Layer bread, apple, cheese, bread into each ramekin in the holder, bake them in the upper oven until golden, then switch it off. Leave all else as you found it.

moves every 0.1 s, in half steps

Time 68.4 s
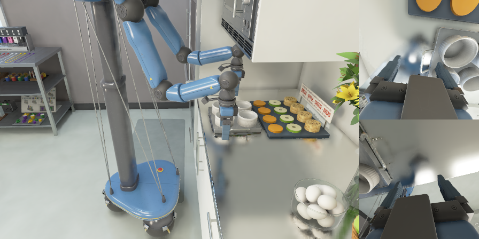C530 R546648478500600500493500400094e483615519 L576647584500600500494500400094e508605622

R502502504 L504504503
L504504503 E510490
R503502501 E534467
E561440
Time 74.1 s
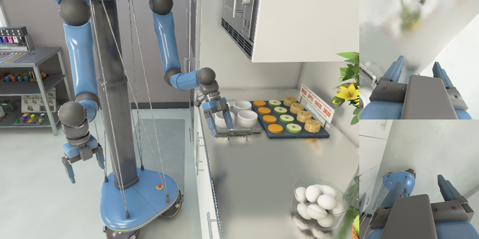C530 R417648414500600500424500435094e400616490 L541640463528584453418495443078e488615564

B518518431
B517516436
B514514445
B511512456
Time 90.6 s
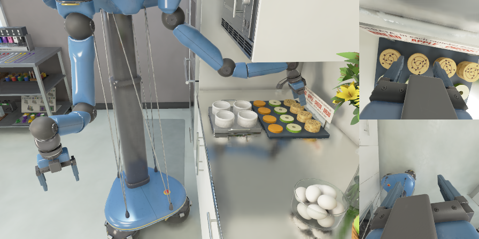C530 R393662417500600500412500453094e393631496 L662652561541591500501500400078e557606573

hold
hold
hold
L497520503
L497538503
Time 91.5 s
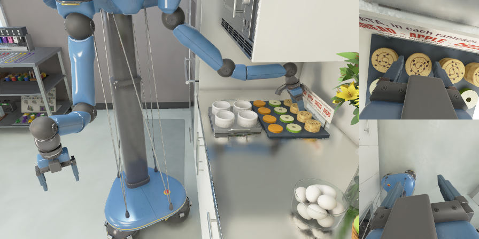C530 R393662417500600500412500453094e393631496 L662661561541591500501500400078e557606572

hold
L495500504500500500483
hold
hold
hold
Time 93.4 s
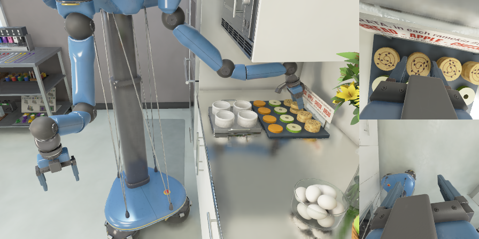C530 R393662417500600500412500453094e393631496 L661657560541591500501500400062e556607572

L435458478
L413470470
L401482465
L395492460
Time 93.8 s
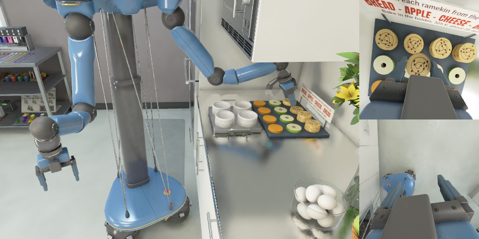C530 R393662417500600500411500453094e393631496 L644650553541591500501500400062e543619570

L393494458
L395494460
L396494458
L396496456
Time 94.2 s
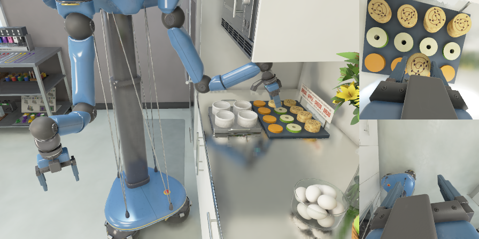C530 R393662417500600500412500453094e393631496 L622647544541591500501500400062e527628568

L395496454
L394496455
L396498456
L406508461
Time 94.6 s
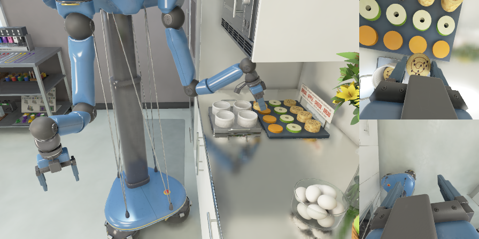C530 R393662417500600500412500453094e393631496 L599646533541591500501500400062e512633568

L418520466
L443528477
L467528488
L485518497
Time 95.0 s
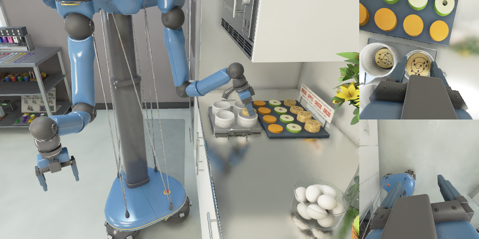C530 R393662417500600500412500453094e393631496 L586651527541591501501500400062e503635570

L496508501
hold
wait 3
L500500503
L501500504
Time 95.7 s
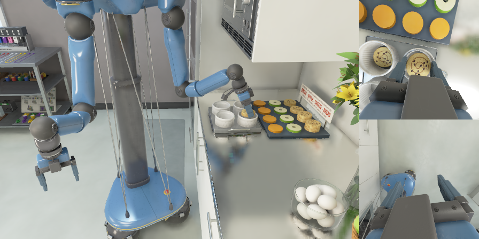C530 R393662417500600500412500453094e393631496 L586651527541591500501500400062e502635570

hold
L500500503
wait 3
L500502503500500500516
hold
hold
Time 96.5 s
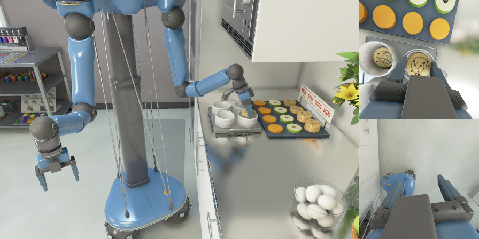C530 R393662417500600500412500453094e393631496 L586651527541591501501500400062e502635570

L498500504
hold
hold
L503490503500500497500
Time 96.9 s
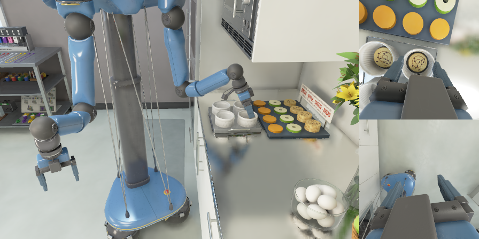C530 R393662417500600500412500453094e393631496 L586651527541591501501500400078e502635570

L510468502501500494500
L528456506499500493500
L554460510498500491500
L581476511500500490500
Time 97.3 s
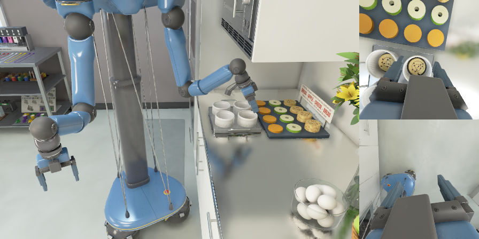C530 R393662417500600500412500453094e393631496 L593643528546589500501500400078e508634568

L598496513501500489500
L608510515500500487500
L609516516499500486500
L608516518500498484500
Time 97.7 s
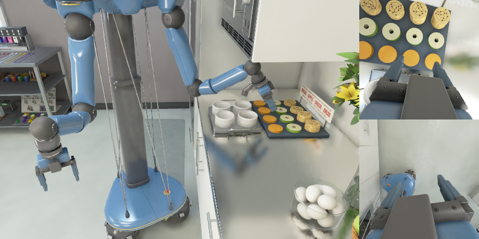C530 R393662417500600500412500453094e393631496 L616644530553585500501500400078e519630565

L608516518501500486500
L608516518500500487500
L609518519499500486500
L607520521499500486500
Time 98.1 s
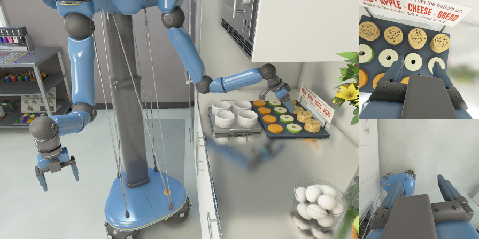C530 R393662417500600500412500453094e393631496 L637647533560580501502500400078e531625564

L606518519500500487500
L592516518500500490500
L568512514500500490500
L540508511
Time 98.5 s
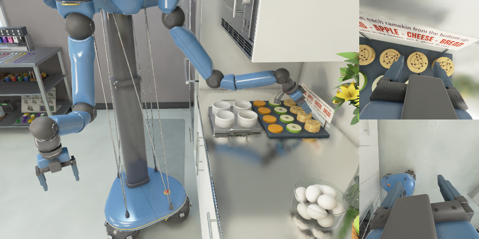C530 R393662417500600500412500453094e393631496 L661651537567574501502500400078e543617563

L515504506
L500500503
hold
hold
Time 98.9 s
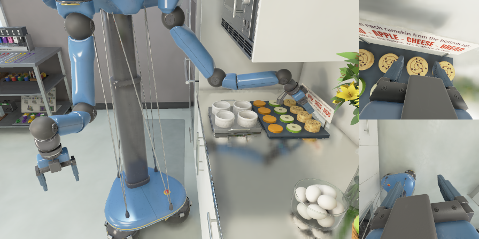C530 R393662417500600500412500453094e393631496 L663651538568573501502500400078e544616563

hold
L497522503
L497542503
L497544503
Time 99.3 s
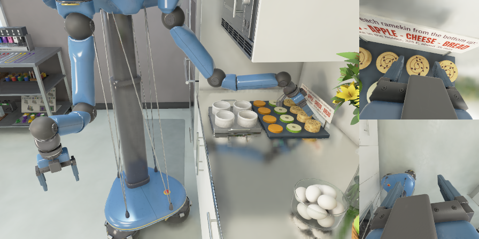C530 R393662417500600500412500453094e393631496 L663655538568573501502500400078e544616563

L497534503
L495520504
hold
hold
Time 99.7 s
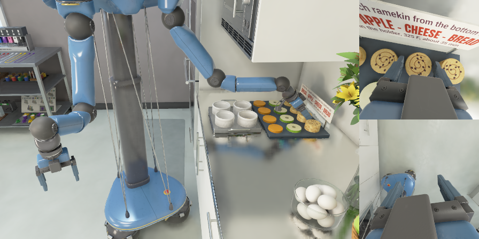C530 R393662417500600500412500453094e393631496 L662660537568573501502500400078e544617563

L498500504500500500484
hold
hold
hold
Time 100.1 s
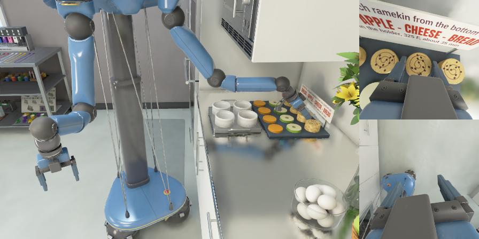C530 R393662417500600500412500453094e393631496 L663660538568573501502500400065e544616563

hold
L497498503500500500496
hold
hold
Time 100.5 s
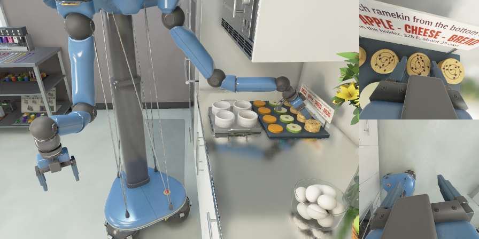C530 R393662417500600500412500453094e393631496 L663660537568573501501500400061e544616563

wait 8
L495498504
L494482505499496498500
L487464506499494498500
L462456510500492500500
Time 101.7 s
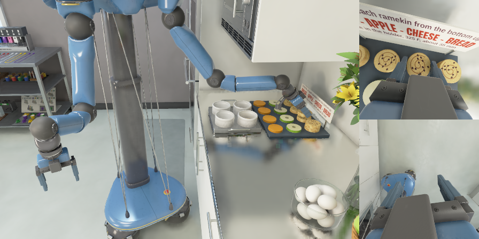C530 R393662417500600500412500453094e393631496 L662656538568573502504500400061e543617563

L433460516500490500500
L410470520500488500500
L397480522500488500500
L391488525500488500500
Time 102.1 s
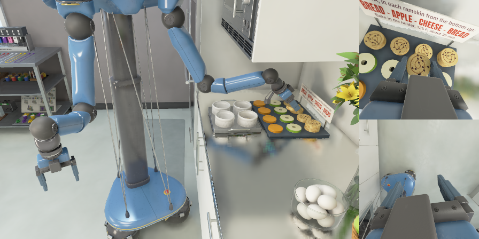C530 R393662417500600500411500453094e393631496 L644649541568573508512500401061e529626566

L388492524500486500500
L388496524501484502500
L388496522501484502500
L388496522500484500500
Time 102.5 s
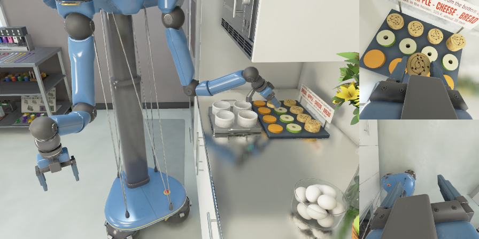C530 R393662417500600500412500453094e393631496 L619647545567573515522500402061e511634570

L387498523500484500500
L388498524500484500500
L388498524498486501500
L388500522498486501500
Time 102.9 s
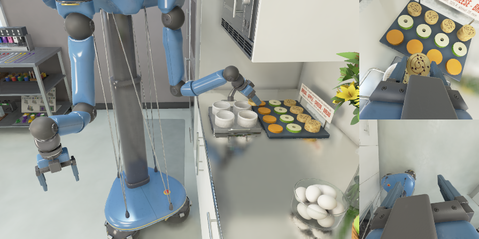C530 R393662417500600500412500453094e393630496 L595646550565573522533499406061e493637577

L388500522501486502500
L387502523501486502500
L390504523500486500500
L398512521500488500500
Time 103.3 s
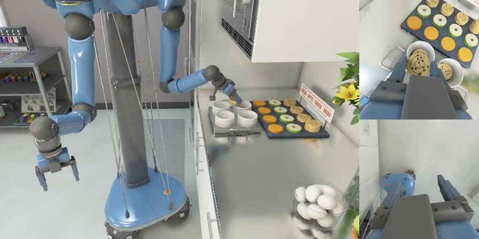C530 R393662417500600500412500453094e393631496 L574645553562573528541500409061e478636589

L412520518501490502500
L439528514501490502500
L466530509500492500500
L485522504
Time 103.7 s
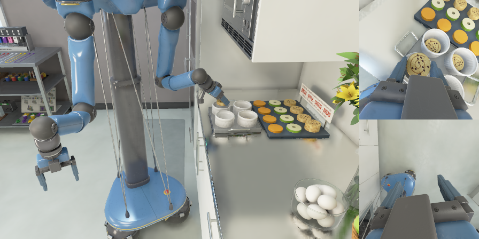C530 R393662417500600500412500453094e393630496 L557650556560573533549500413061e473633599

hold
hold
L498502504
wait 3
L500504503
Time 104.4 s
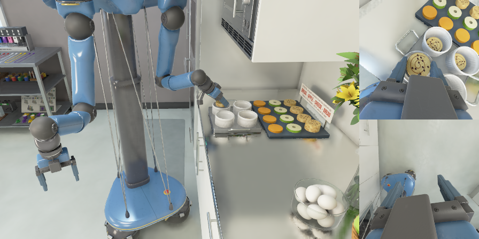C530 R393662417500600500412500453094e393630496 L557650556560573533549500413061e473633600

hold
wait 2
L498502504500500500517
hold
hold
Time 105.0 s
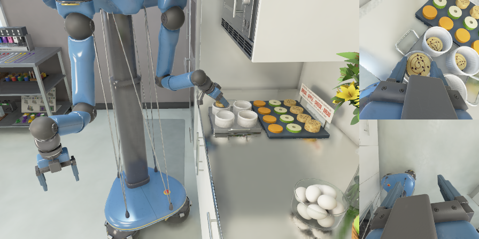C530 R393662417500600500412500453094e393630496 L557651556560573533549500413061e473633600

hold
hold
hold
L503492503
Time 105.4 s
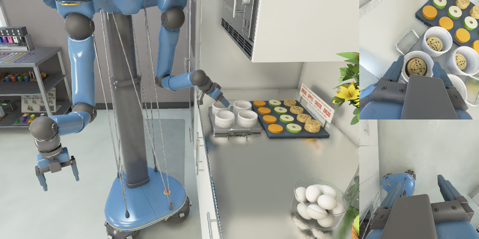C530 R393662417500600500412500453094e393630496 L557651556560573533549500413078e473633600

L507474499500504500500
L524466491500508500500
L548468479500510500500
L571478467500510500500
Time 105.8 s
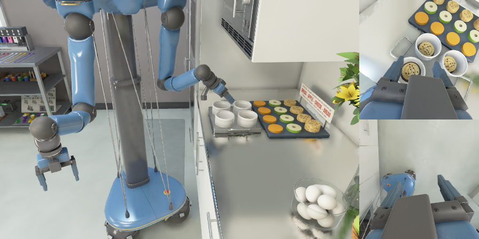C530 R393662417500600500412500453094e393631496 L564643552561573530544500410078e476635593

L591492459500510500500
L601502456500512500500
L602506458500514500500
L601508459499514498500
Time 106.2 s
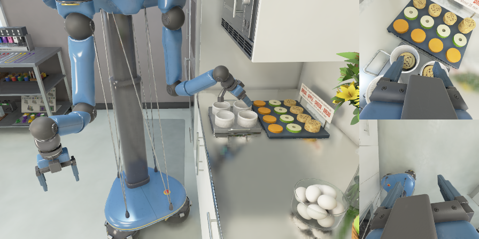C530 R393662417500600500412500453094e393631496 L586643542563573524535501406078e490637578

L599510457499516498500
L599510457499516498500
L601512459498516501500
L602512460498516501500
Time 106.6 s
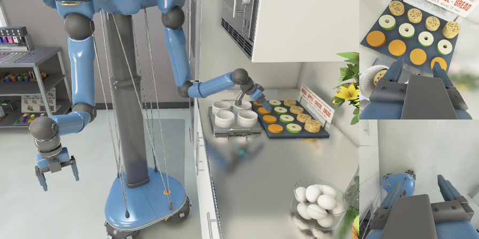C530 R393662417500600500412500453094e393631496 L606645534565573518526501403078e505634568

L602514460499516498500
L603514462499514498500
L602514463499514498500
L602512463499514498500
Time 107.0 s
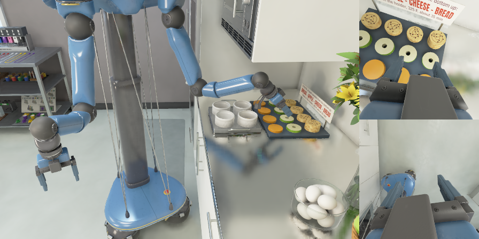C530 R393662417500600500412500453094e393631496 L632648525568573510514500401078e522629561

L601514466500514500500
L603514468498514501500
L601514469497512500500
L589512473499510498500
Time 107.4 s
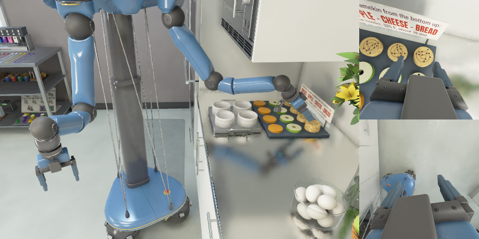C530 R393662417500600500412500453094e393631496 L656651517568573504505500400078e540617554

L566510482500508500500
L536504491500506500500
L510502497
hold
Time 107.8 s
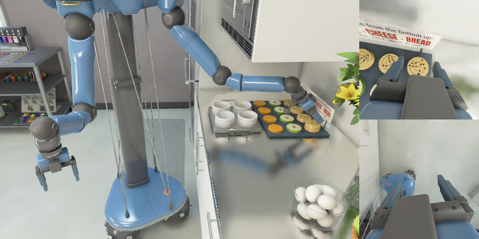C530 R393662417500600500412500453094e393631496 L663652515568573502502501400078e549609552

hold
hold
hold
hold
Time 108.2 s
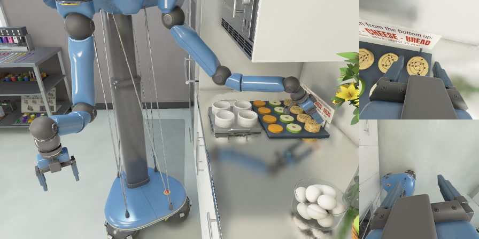C530 R393662417500600500412500453094e393631496 L663652515568573501502500400078e549609552

hold
L495498504
hold
hold
hold
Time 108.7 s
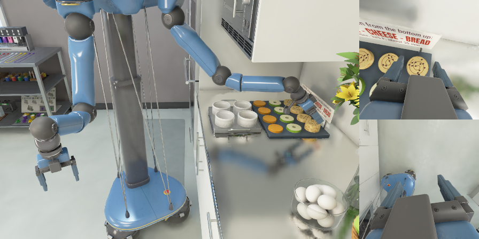C530 R393662417500600500412500453094e393631496 L663651515568573501502500400078e548609552

L495520504
L494538502
L494540502
L495530504
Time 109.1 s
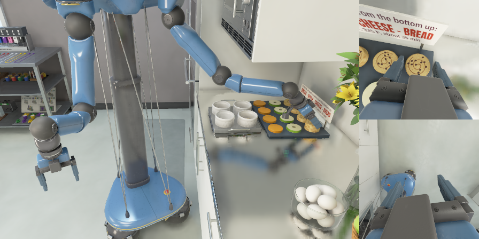C530 R393662417500600500412500453094e393631496 L663659514568573502502500400078e549609551

L494516505
L495504507
hold
L497498505500500500483
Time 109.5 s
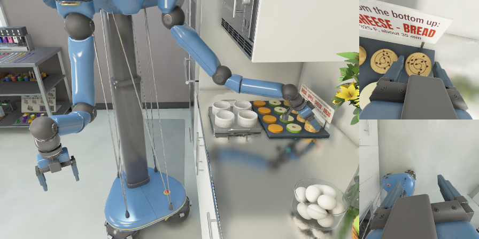C530 R393662417500600500412500453094e393631496 L663660514568573501502500400078e549608551

L495498504
hold
hold
hold
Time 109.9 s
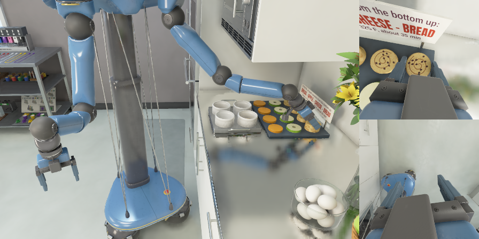C530 R393662417500600500412500453094e393631496 L663660514568573501501501400063e549608551

hold
L495498507498500501490
hold
L497498505499500498503
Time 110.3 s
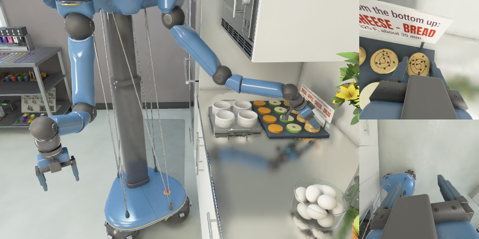C530 R393662417500600500412500453094e393631496 L663660514568573501501500400056e549608551

hold
L494498505
hold
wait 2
L494496505
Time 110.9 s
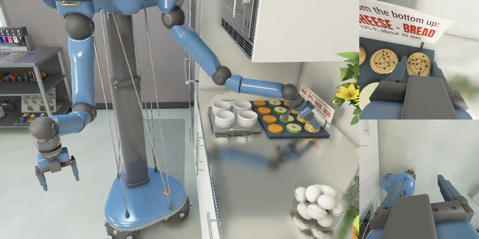C530 R393662417500600500412500453094e393631496 L663660514568573501501500400062e549609551

L491480505
L485462504
L463458505
L435462506
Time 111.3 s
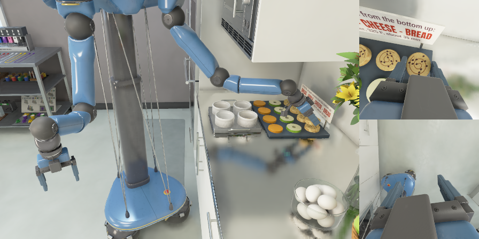C530 R393662417500600500412500453094e393631496 L661655514568573501501500400062e545612553

L410470510
L395476511
L388484512
L388490512
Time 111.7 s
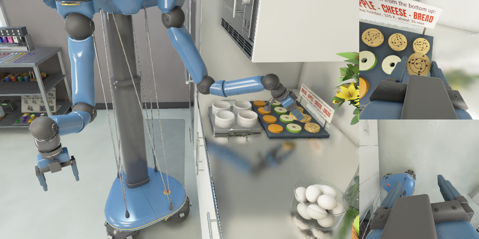C530 R393662417500600500411500453094e393631496 L638648516568573500501499400062e528625557

L389494513
L389494513
L388496514
L387496517
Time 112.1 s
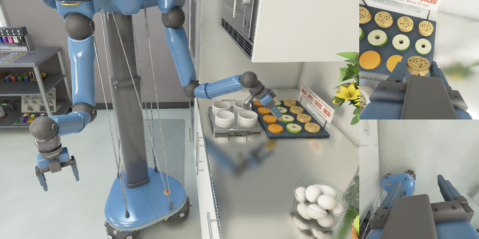C530 R393662417500600500412500453094e393630496 L614646518569573500501500400062e511633564

L387498517
L389500516
L389502516
L387502517
